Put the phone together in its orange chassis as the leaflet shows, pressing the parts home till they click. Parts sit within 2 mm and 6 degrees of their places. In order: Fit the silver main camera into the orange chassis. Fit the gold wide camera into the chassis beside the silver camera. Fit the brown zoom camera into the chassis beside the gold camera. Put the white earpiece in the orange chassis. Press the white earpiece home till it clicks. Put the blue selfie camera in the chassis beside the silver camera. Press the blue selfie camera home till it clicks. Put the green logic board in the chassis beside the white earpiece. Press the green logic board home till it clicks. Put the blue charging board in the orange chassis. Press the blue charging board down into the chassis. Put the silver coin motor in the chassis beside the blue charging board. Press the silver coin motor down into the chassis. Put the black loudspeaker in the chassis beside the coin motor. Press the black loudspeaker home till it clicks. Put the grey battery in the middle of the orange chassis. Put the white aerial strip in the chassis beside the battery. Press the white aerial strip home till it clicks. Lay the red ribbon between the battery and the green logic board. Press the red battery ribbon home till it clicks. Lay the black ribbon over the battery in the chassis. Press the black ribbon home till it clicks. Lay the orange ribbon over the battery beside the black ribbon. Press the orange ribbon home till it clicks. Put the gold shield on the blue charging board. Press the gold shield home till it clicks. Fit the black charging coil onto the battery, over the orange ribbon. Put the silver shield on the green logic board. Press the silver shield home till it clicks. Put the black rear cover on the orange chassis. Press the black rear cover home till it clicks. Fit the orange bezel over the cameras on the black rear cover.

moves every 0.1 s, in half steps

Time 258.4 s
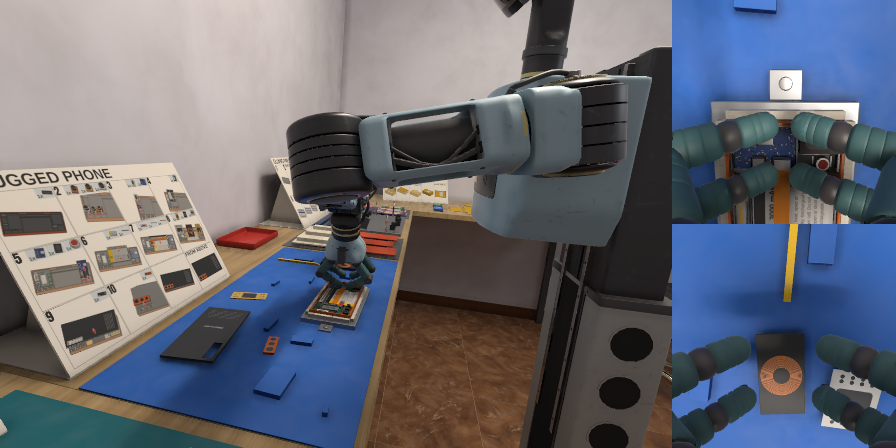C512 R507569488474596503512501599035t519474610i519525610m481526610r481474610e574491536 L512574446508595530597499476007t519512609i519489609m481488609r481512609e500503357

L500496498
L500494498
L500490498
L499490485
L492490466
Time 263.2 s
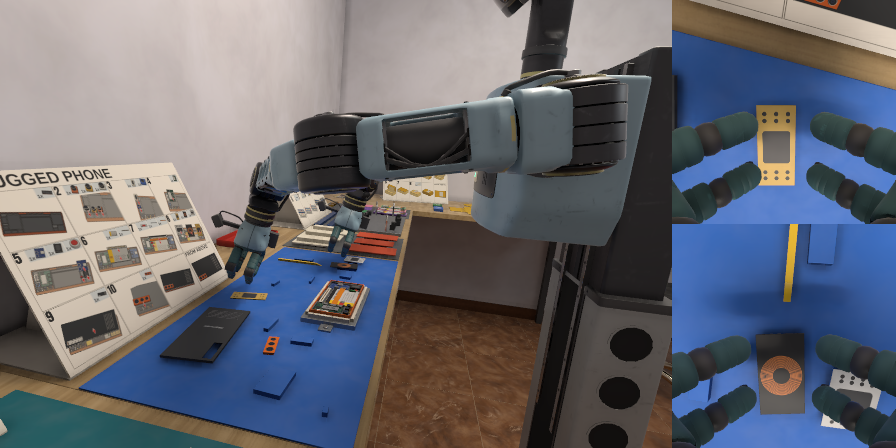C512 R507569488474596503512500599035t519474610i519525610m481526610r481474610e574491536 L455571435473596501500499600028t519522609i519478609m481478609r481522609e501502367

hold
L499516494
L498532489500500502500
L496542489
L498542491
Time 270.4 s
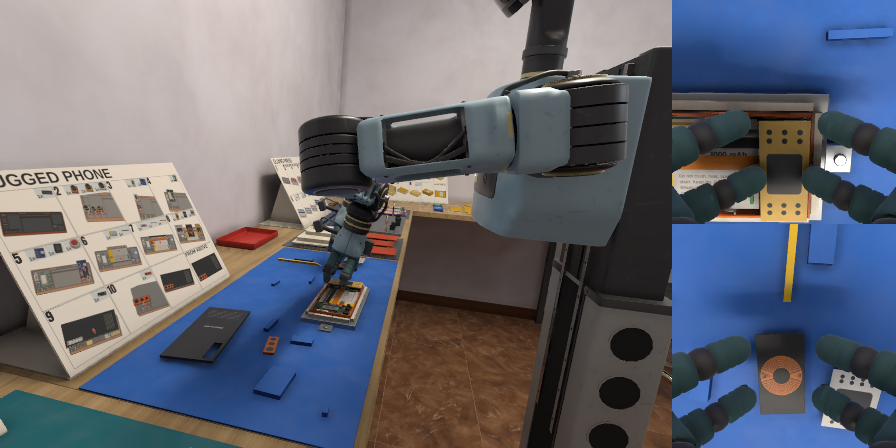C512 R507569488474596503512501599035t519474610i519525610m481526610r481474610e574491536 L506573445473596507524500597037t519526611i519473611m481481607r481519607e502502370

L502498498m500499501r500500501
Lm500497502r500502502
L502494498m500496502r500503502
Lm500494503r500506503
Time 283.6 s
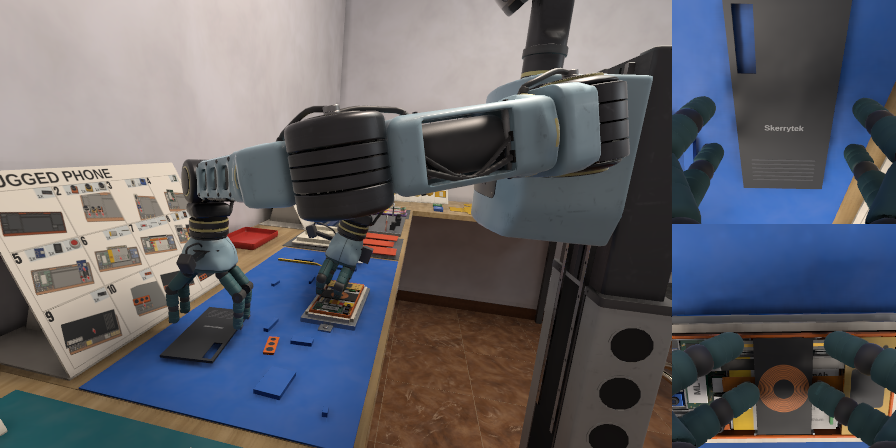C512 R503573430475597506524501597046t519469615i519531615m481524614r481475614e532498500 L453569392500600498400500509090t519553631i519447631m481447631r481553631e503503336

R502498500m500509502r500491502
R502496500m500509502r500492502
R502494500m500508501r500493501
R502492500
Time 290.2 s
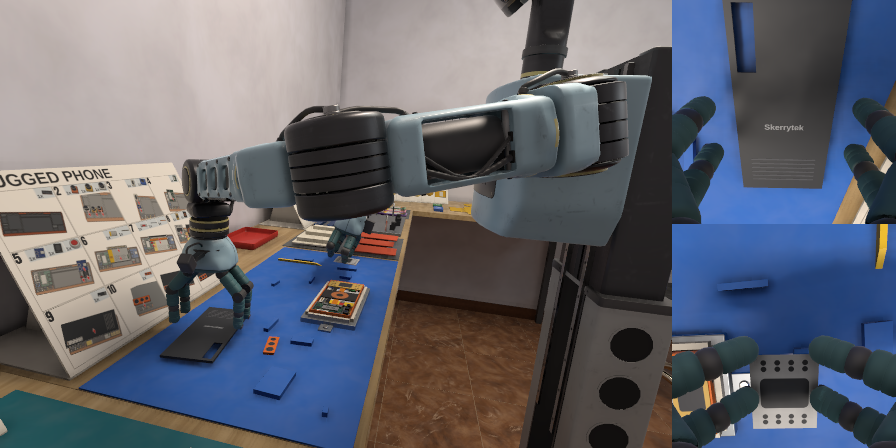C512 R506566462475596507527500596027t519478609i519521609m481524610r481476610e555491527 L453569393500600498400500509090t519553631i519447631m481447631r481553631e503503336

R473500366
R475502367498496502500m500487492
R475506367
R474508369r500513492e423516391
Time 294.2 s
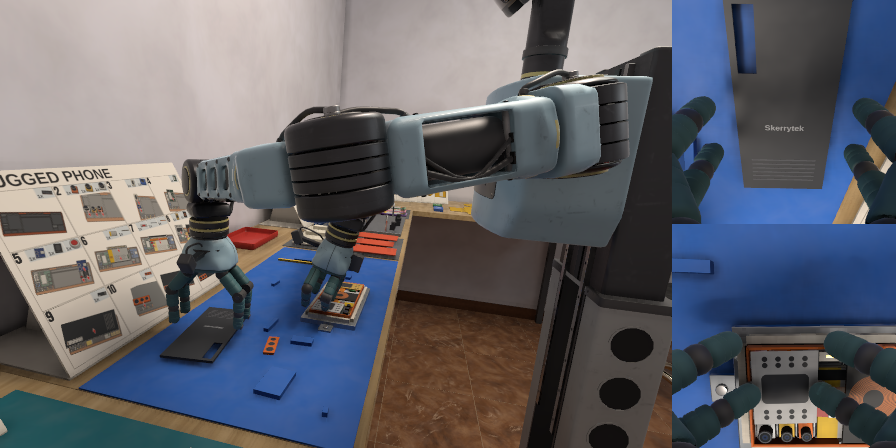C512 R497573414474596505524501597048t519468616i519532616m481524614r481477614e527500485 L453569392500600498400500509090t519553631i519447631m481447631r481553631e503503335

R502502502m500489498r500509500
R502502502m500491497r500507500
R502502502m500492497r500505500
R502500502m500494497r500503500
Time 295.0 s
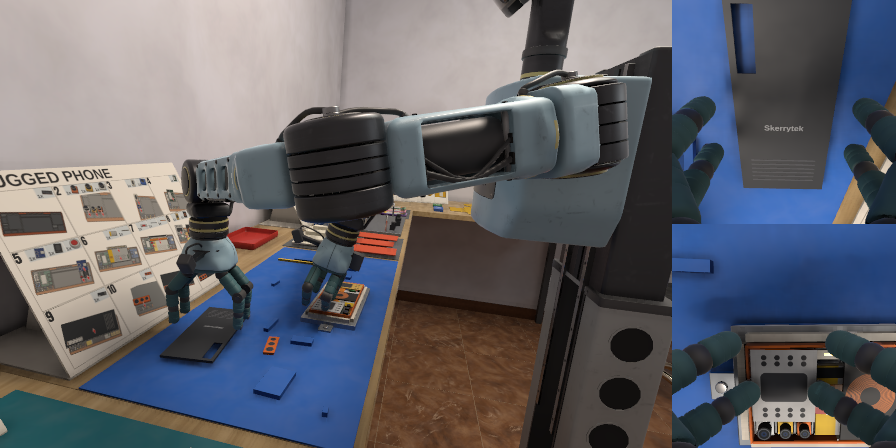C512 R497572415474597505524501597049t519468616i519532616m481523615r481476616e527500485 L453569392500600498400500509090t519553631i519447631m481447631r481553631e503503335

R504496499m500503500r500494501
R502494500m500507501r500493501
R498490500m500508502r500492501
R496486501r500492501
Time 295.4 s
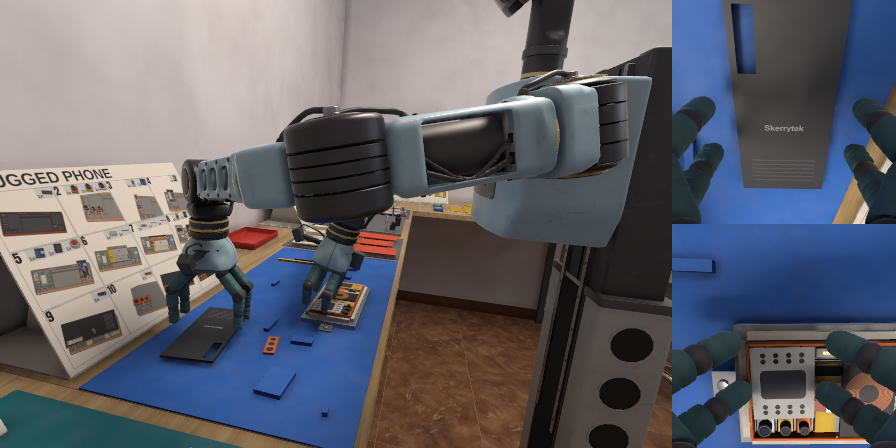C512 R497571414474596505524501597049t519468616i519532616m481530615r481470616e527499485 L453569392500600498400500509090t519553631i519447631m481447631r481553631e503503335

R496488501m500504501r500496500
hold
hold
Rt500506495i500494495m500495495r500506495
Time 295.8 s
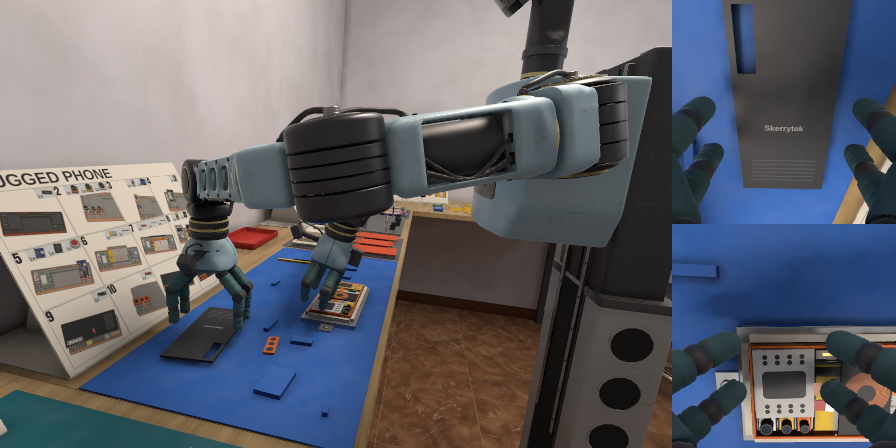C512 R497570414474596506524501597048t519468616i519532616m481532616r481467616e527499485 L453569392500600498400500509090t519553631i519447631m481447631r481553631e503503335

Rt500510493i500490493m500490493r500510493
Rr500510494
Rt500508497i500492496m500492496r500509496
Rt500505499
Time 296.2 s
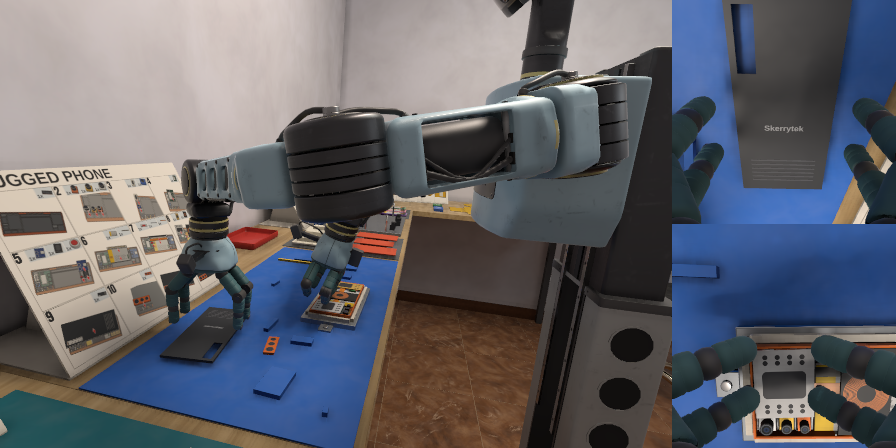C512 R497570414474596506524501597029t519478609i519523610m481523610r481477610e527499485 L453569392500600498400500509090t519553631i519447631m481447631r481553631e503503335

Rt500503499i500496498m500496498r500504498
Rt500503500i500496500m500496500r500504500
Rt500502499i500497499m500497499r500504498
Rt500502500i500498500m500498500r500503500
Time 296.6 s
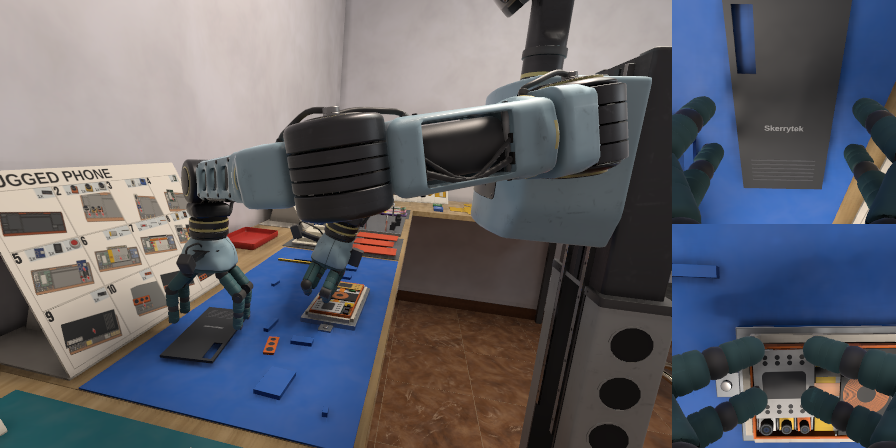C512 R497570414474596506524501597020t519482609i519518608m481518608r481482608e527499485 L453569392500600498400500509090t519553631i519447631m481447631r481553631e503503335

Rt500502499i500497499m500497499r500504498
Rt500500501i500500501m500500501r500500501
R502506500t500502499i500497499m500497499r500503499
R502512500t500500501i500500501m500500501r500499501
R502516500
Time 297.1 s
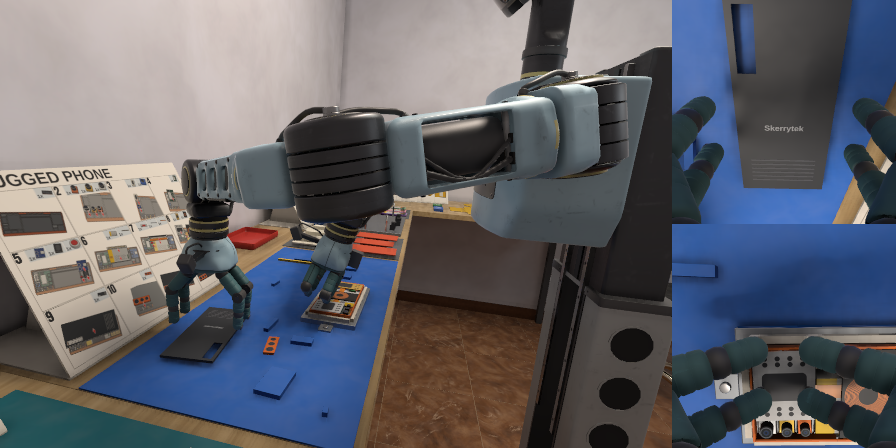C512 R497571414474596506524501597017t519484609i519516608m481516608r481484608e527499485 L453569392500600498400500509090t519553631i519447631m481447631r481553631e503503335

R502516500
R502518500
R504520501
R504516501
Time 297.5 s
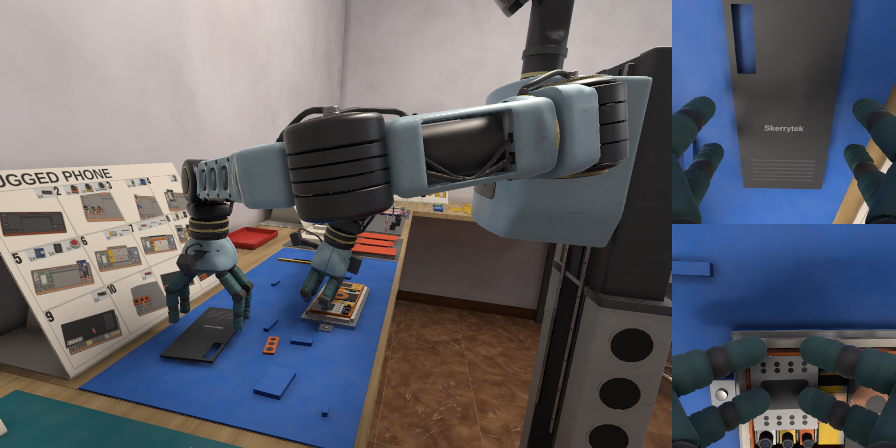C512 R496574414474596506524501597018t519483609i519517609m481516608r481483608e527500485 L453569392500600498400500509090t519553631i519447631m481447631r481553631e503503335

hold
Rm500501501
hold
Rm500501502r500499502
Rm500501503
R504506503r500499503 L502498500
R504496503
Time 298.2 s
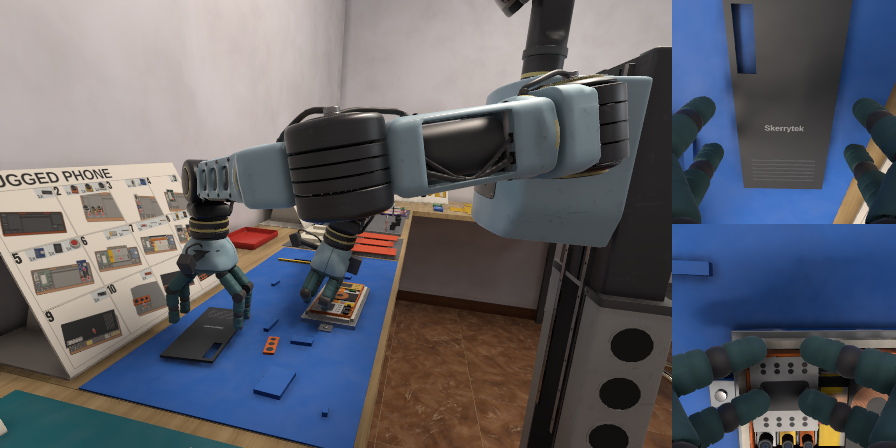C512 R496574414475597505524501597018t519483609i519517609m481516607r481483608e527501485 L453569392500600498400500509090t519553631i519447631m481447631r481553631e503503335

R503484505m500501504
R509466516m500502503r500499503
R517448536
R529434569m500500499r500500499
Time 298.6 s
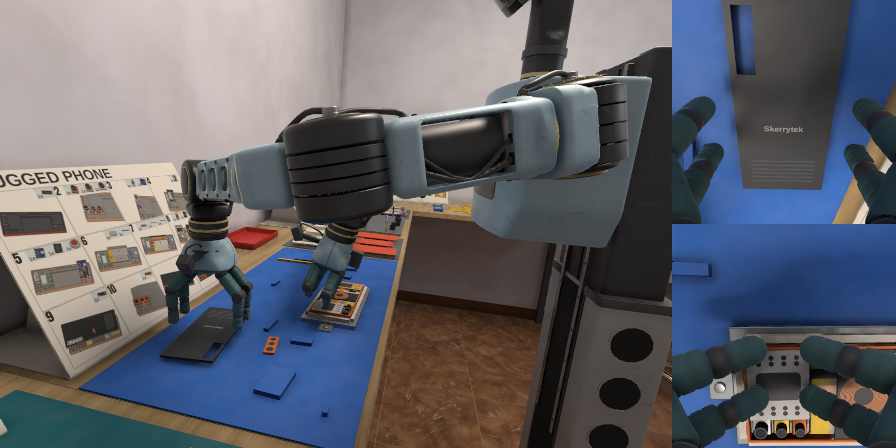C512 R497570416474597505524501597018t519483609i519517609m481518611r481482611e527498487 L453569392500600499400500509090t519553631i519447631m481447631r481553631e503503335

R540430599
R549434626
R556442643
R560454654
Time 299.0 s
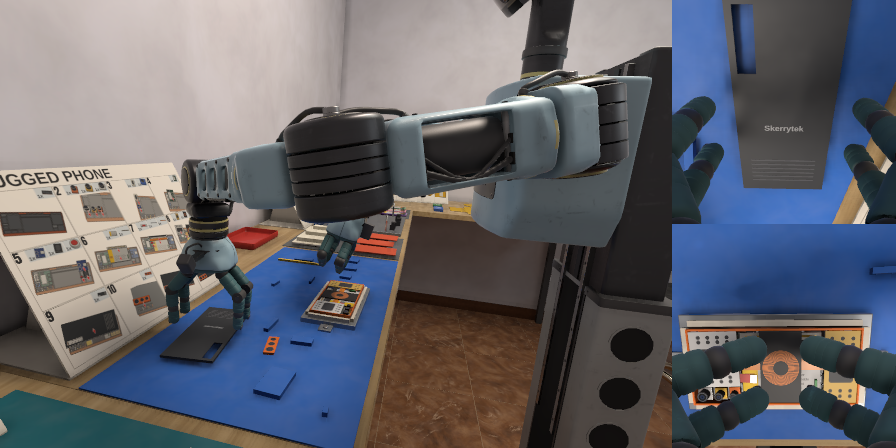C512 R502561430473596505524502597018t519483609i519517609m481517610r481482609e534492505 L453569392500600499400500509090t519553631i519447631m481447631r481553631e503503335

R563464659502502498500
R567476662e639478627
R565482659e657482616
R562492653
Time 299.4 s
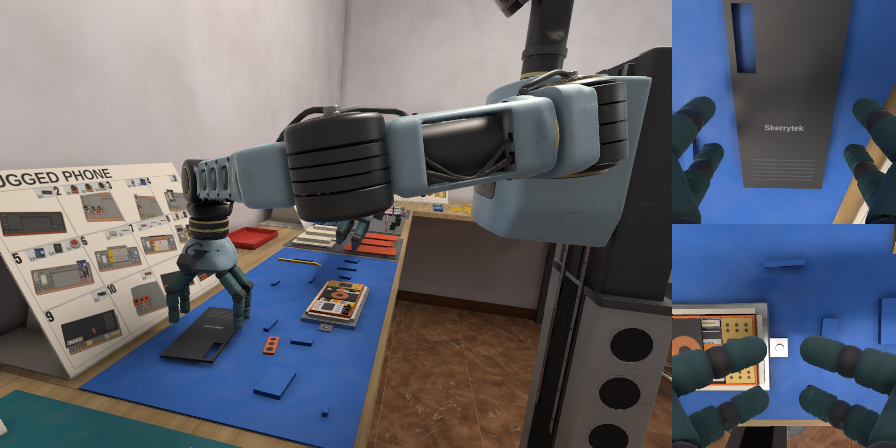C512 R512555458473596505524502597018t519483609i519517609m481517610r481482609e554488527 L453569392500600498400500509090t519553631i519447631m481447631r481553631e503503335

R557500639
R548510619
R541514595
R529514563
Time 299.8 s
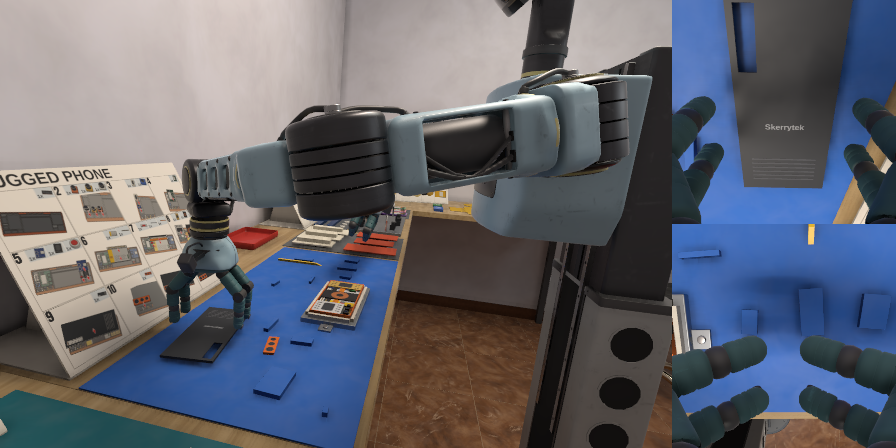C512 R520556478474596505524502597018t519483609i519517609m481517610r481482609e579489537 L453569393500600498400500509090t519553631i519447631m481447631r481553631e503503335

hold
R508502514
hold
hold
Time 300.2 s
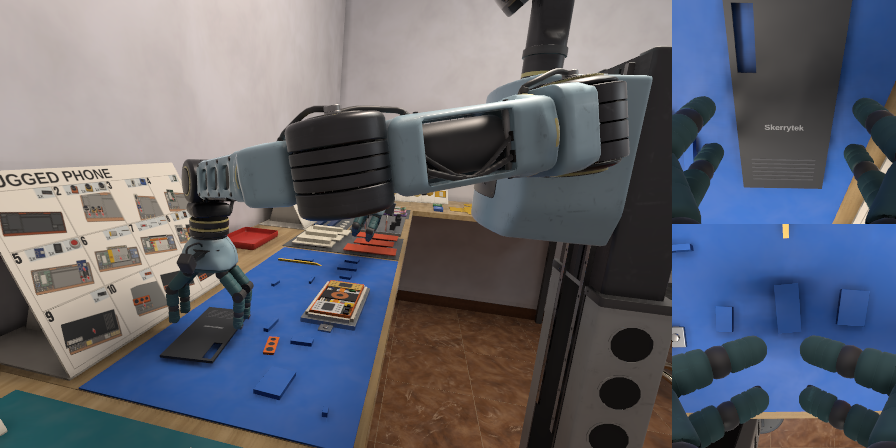C512 R522557483474596506524501597018t519483609i519517609m481517610r481482609e584490538 L453569393500600498400500509090t519553631i519447631m481447631r481553631e503503336

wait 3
R500500498
R501500496
hold
hold
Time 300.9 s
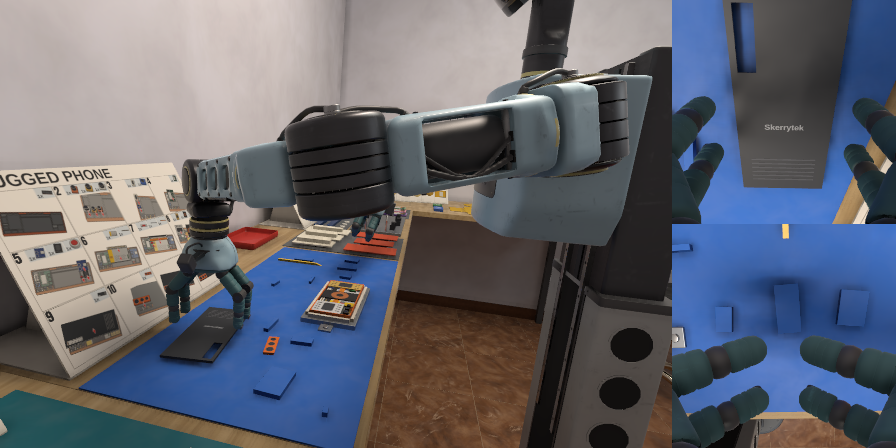C512 R521557483474596506525501597018t519483609i519517609m481517610r481482609e584490538 L453569393500600498400500509090t519553631i519447631m481447631r481553631e503503336

hold
L502514498500502500500
L500528498
L500538500
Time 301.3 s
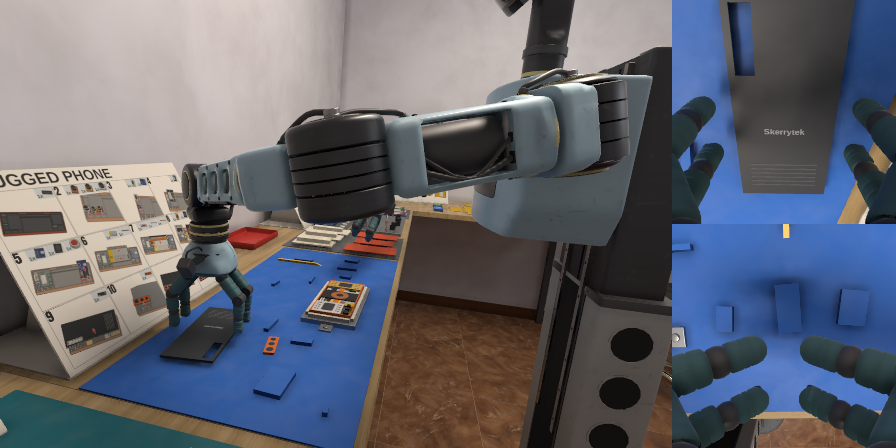C512 R522557482474596506525501597018t519483609i519517609m481517610r481482609e584490538 L453571392500600498401500510090t519553631i519447631m481447631r481553631e503503336

L500538500502502502500
L502530498
L502522498
L502512498
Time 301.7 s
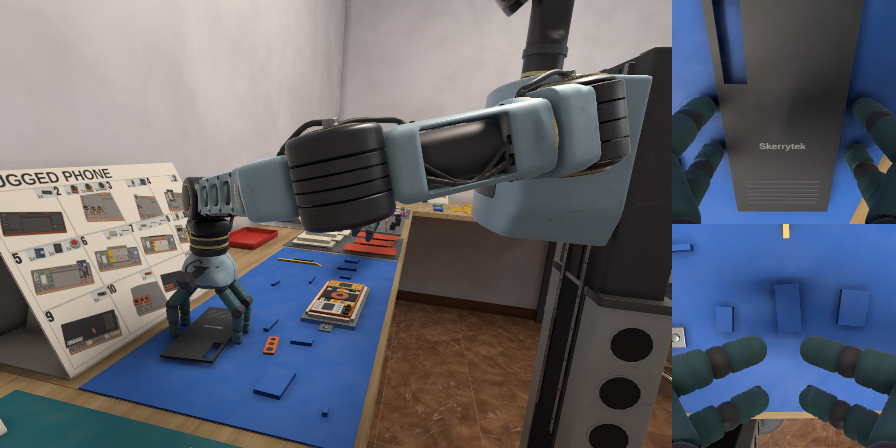C512 R522557482474596506525501597018t519483609i519517609m481517610r481482609e584490538 L453575393499600499401499511090t519553631i519447631m481447631r481553631e503505337

L502508498500500500500
Lt500493500i500506500m500506500r500494500
Lt500492498i500506499m500506499r500494499
Lt500494501i500508501m500508501r500492501
L502508498t500490501i500516501m500516501r500485501
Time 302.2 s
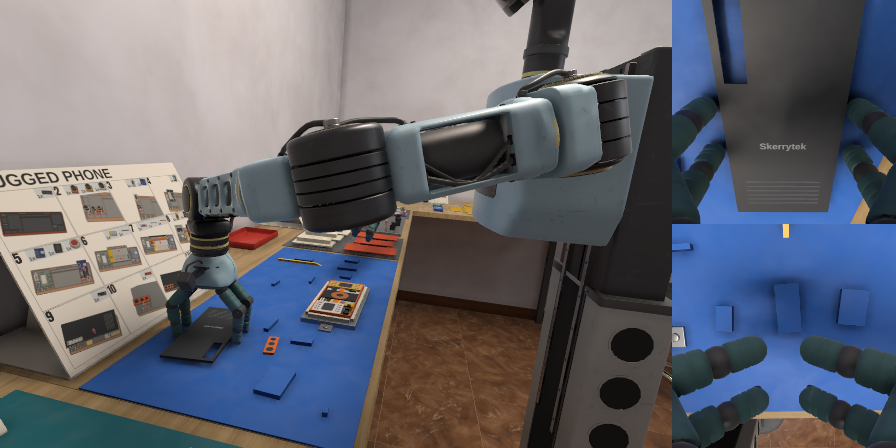C512 R522557482474596506525501597018t519483609i519517609m481517610r481482609e584490538 L453576393499600499401500511083t519548630i519448630m481449630r481551630e503506337

Lt500488501i500521501m500521501r500480501
L500502498
L500496498
L500486498
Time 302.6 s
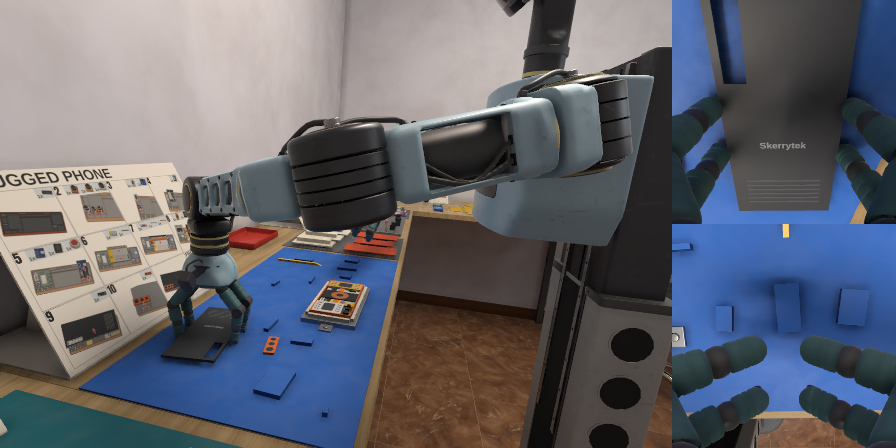C512 R522557482474596506525501597018t519483609i519517609m481517610r481482609e584490538 L453575393499600499401500511076t519545631i519453631m481453631r481546631e503506337

L501474496
L502466498
L504464499
L502474498
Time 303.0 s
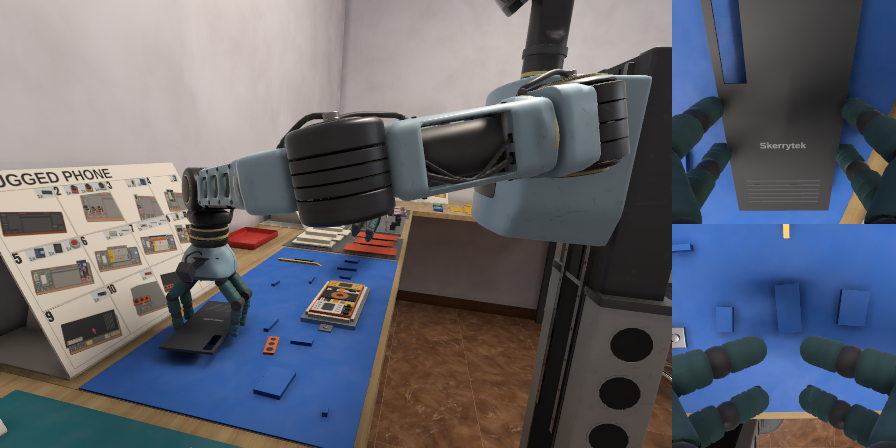C512 R522557482474596506525501597018t519483609i519517609m481517610r481482609e584490538 L453571393499600499401499511076t519545631i519453631m481453631r481546631e503504336

L502484498
hold
hold
hold
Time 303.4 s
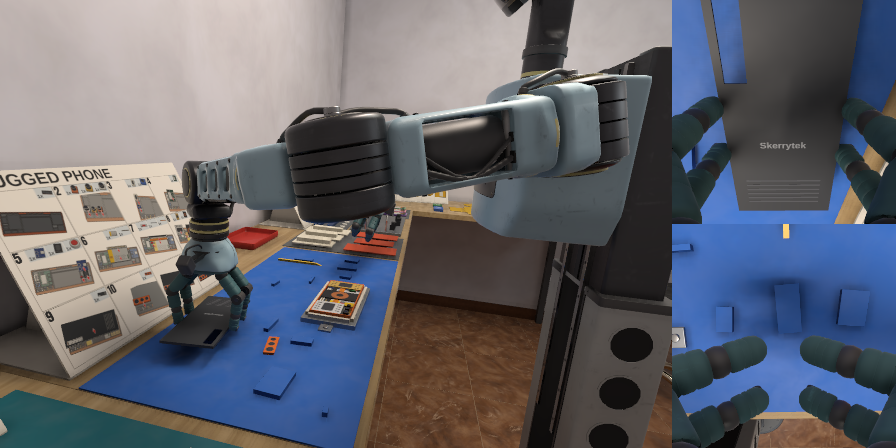C512 R522557482474596506525501597018t519483609i519517609m481517610r481482609e584490538 L453569393499600499401500511076t519545631i519453631m481453631r481546631e503503335

hold
L518490510500502500500
L539480522500504500500
L566472539500506500500
L589470554500506500500
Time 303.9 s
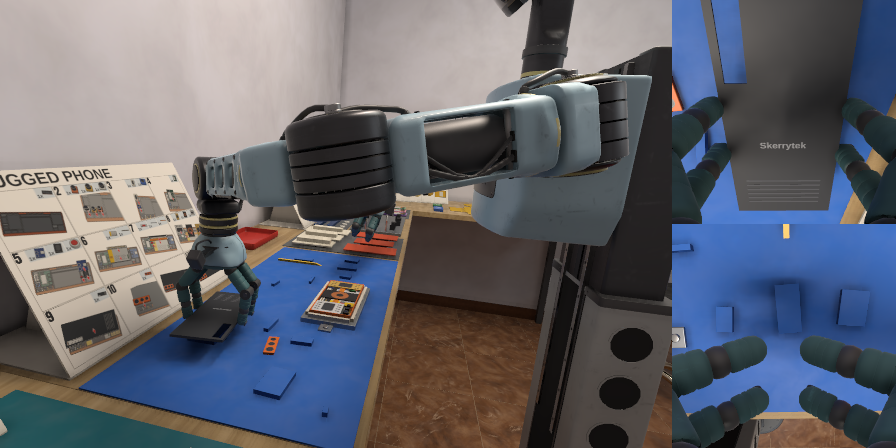C512 R521557482474596506525501597018t519483609i519517609m481517610r481482609e584490538 L457567395499600499401499512076t519545631i519453631m481453631r481546631e503502334

L608474566500508500500
L620480574500510498500
L625488579500510498500
L629494580500510498500e490504539
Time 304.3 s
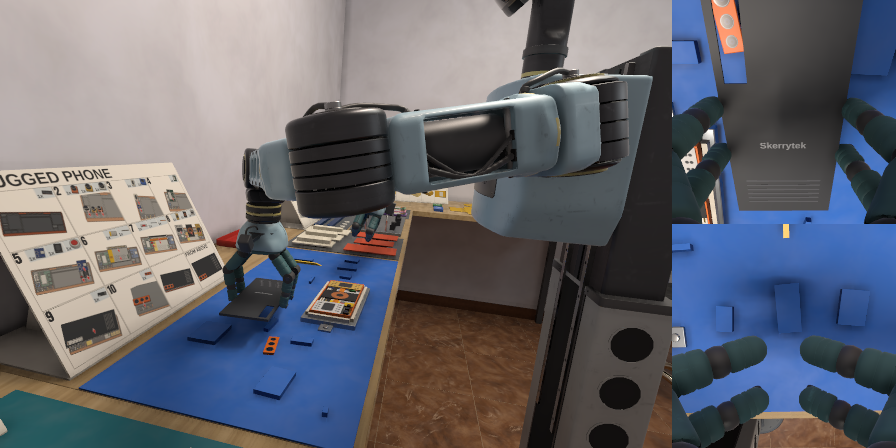C512 R522557482474596506525501597018t519483609i519517609m481517610r481482609e584490538 L474564407499600499401499517076t519545631i519453631m481454631r481546631e503502336

L629498580500510498500e489502549
L629502580500510498500e489506555
L622508575500510498500e492514564
L613516567500508498500
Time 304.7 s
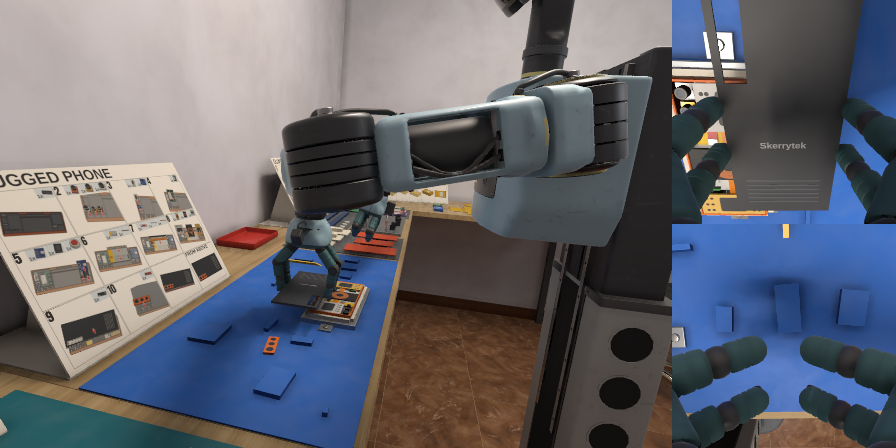C512 R522557482474596506525501597018t519483609i519517609m481517610r481482609e584490538 L493564419499600499402499522076t519545631i519453631m481454631r481546631e501503344

L595520555500508498500
L577522543
L552516528
hold
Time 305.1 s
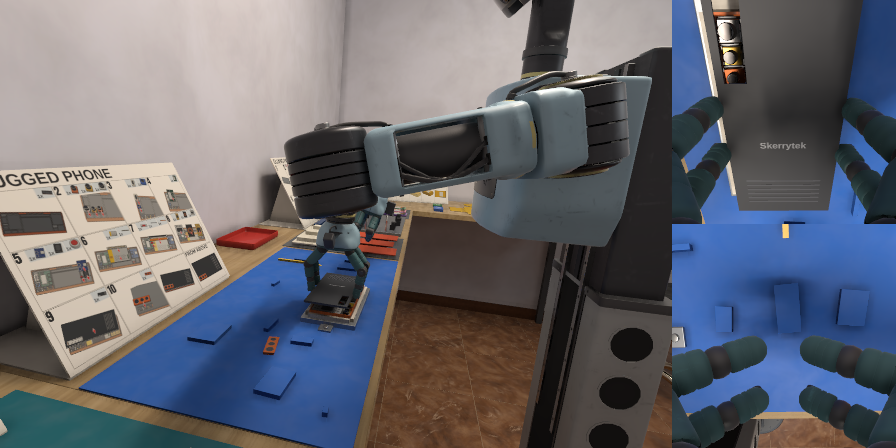C512 R522557483474596506525501597018t519483609i519517609m481517610r481482609e584490538 L506567428499600498403500525076t519545631i519453631m481454631r481546631e501506352

hold
hold
hold
L500504498
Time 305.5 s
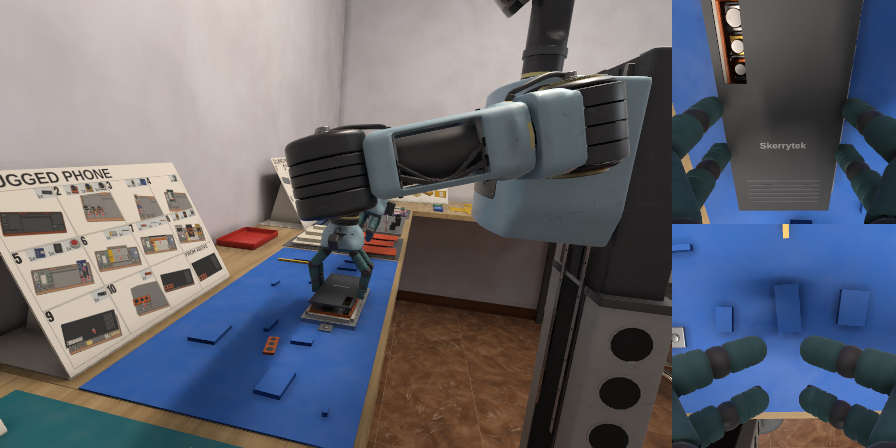C512 R522557483474596506525501597018t519483609i519517609m481517610r481482609e584490538 L508568428499600499403500525076t519545631i519453631m481454631r481546631e501507353

L500508498
L500514498
L500514498
L500512498
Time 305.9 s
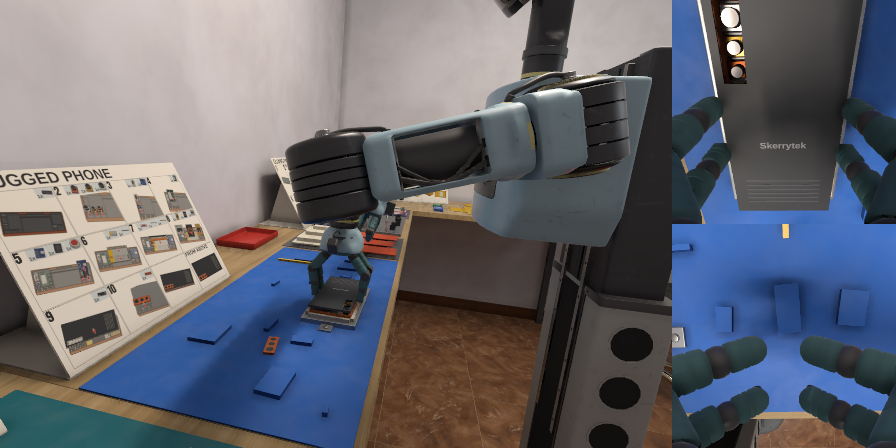C512 R522557483474596506525501597018t519483609i519517609m481517610r481482609e584490538 L507570428499600499403500525076t519545631i519453631m481454631r481546631e501507353

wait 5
L502500498t500493500i500512500m500512500r500489500
Lt500498500i500504500m500504500r500496500
Lt500501500i500499500m500499500r500501500
Lt500503500i500497500m500497500r500503500
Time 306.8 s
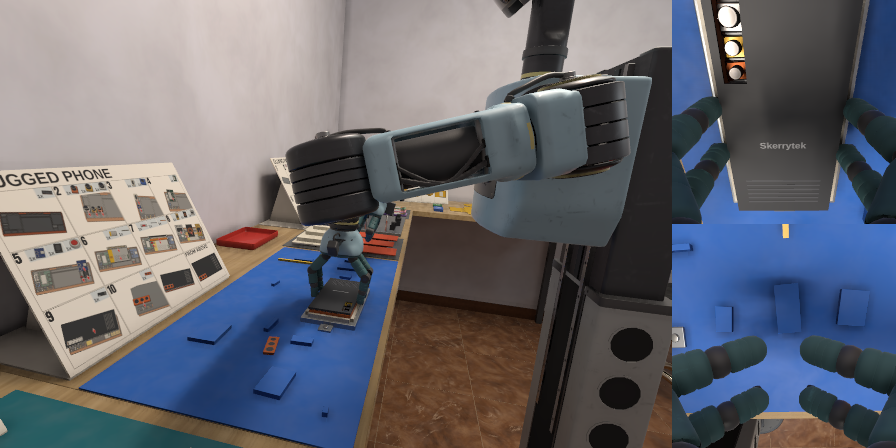C512 R522557483474596506525501597018t519483609i519517609m481517610r481482609e584490538 L507571428499600499403500525079t519546631i519452631m481452631r481547631e501508353

Lt500504500i500496500m500496500r500504500
Lt500503500
Lt500503500i500499500m500499500r500501500
Lt500501500i500501500
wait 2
L502496498
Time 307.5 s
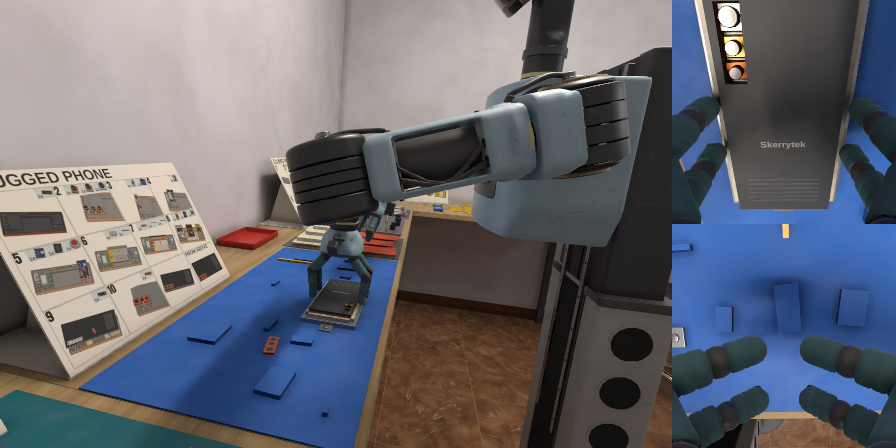C512 R522557483474596506525501597018t519483609i519517609m481517610r481482609e584490538 L507571428499600499403500525084t519550631i519450631m481449631r481550631e501508353

L502486498
L502476498t500494500i500506500m500506500r500494500
L500478498t500488490i500512489m500512490r500488489
Lt500487487i500512488m500512489r500488488
